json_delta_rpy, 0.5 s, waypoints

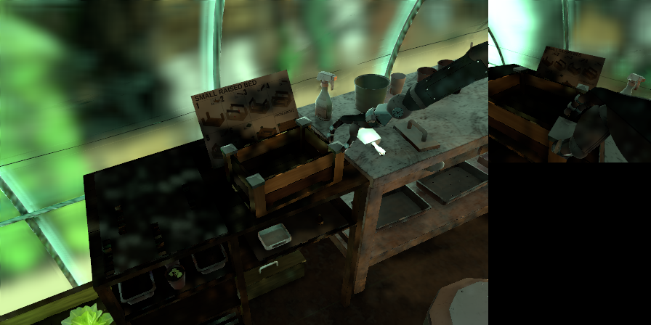R 544 -494 166, 53 2 -85, 15 -99 8, 52, tips 14 12 124, 24 77 125, 6 81 126. Base. Camera 1103 385 908, -19 -76 -62, -94 32 -10

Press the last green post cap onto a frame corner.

{"arm": {"position": {"x": -45.0, "y": 46.8, "z": 71.0}, "grip": 0.67, "thumb": {"thumb_x": 1.0, "thumb_y": -6.0, "thumb_z": 0.0}, "index": {"index_x": 0.0, "index_y": 9.0, "index_z": 0.0}, "middle": {"middle_x": 0.0, "middle_y": 5.0, "middle_z": 0.0}}, "base": {"forward": -0.3, "left": 0.0, "turn_left": 0.0}}
